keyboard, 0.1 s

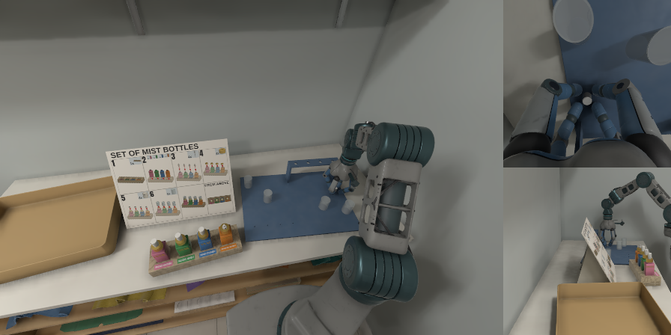R 370 690 581, 0 100 -1, -73 0 68, 32, tips 0 -25 158, 25 0 157, 0 25 158, -25 0 158. Base. Camera 717, 0 70 72, 100 0 0

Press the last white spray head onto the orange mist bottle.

> x9 thumb 0 7 0 index -6 0 0 middle 0 -6 0 ring 6 0 0
